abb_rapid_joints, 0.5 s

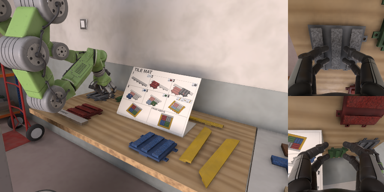R joints -15 -30 41 109 33 -105 -46, 469 -93 905, 52 14 -84, -11 99 10, 36, tips 19 -26 146, 18 25 146, -18 26 146, -18 -25 146. L joints -5 38 23 27 34 -107 128, 650 153 820, -1 0 -100, -2 -100 0, 36, tips 19 26 147, 18 -26 146, -18 -26 146, -18 26 146. Torso joints 717. Base. Camera -260 -822 1227, 80 52 -31, 56 -82 6
T_ROB_R: MoveAbsJ [-15.1,-30.5,41.3,108.6,33.1,-105.1,-46.5], vmax, fine, tool0;
T_ROB_R: g_MoveTo 35.6;
T_ROB_R: Set_thumb [18.5,-26.2,146.4];
T_ROB_R: Set_index [18.4,25.4,146.2];
T_ROB_R: Set_middle [-18.4,26.0,146.1];
T_ROB_R: Set_ring [-18.4,-25.4,146.4];
T_ROB_L: MoveAbsJ [-4.5,37.8,23.0,27.3,34.1,-107.3,127.7], vmax, fine, tool0;
T_ROB_L: g_MoveTo 36.2;
T_ROB_L: Set_thumb [18.5,26.2,146.8];
T_ROB_L: Set_index [18.4,-26.0,146.3];
T_ROB_L: Set_middle [-18.4,-25.5,146.2];
T_ROB_L: Set_ring [-18.4,26.0,146.4];
Set_torso [716.7];
Set_base [0.0,0.0,0.0];

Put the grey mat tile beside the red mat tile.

T_ROB_R: MoveAbsJ [-15.1,-30.3,41.3,108.4,33.2,-105.2,-46.5], vmax, fine, tool0;
T_ROB_R: g_MoveTo 35.8;
T_ROB_R: Set_index [18.4,25.8,146.3];
T_ROB_R: Set_middle [-18.4,26.4,146.2];
T_ROB_R: Set_ring [-18.4,-25.6,146.5];
T_ROB_L: MoveAbsJ [-4.4,39.1,20.0,26.6,32.4,-103.7,125.9], vmax, fine, tool0;
T_ROB_L: g_MoveTo 36.4;
T_ROB_L: Set_thumb [18.1,25.4,146.7];
T_ROB_L: Set_index [18.4,-26.1,146.3];
T_ROB_L: Set_middle [-18.4,-25.6,146.1];
T_ROB_L: Set_ring [-18.4,25.7,146.3];
Set_base [0.0,0.1,0.0];
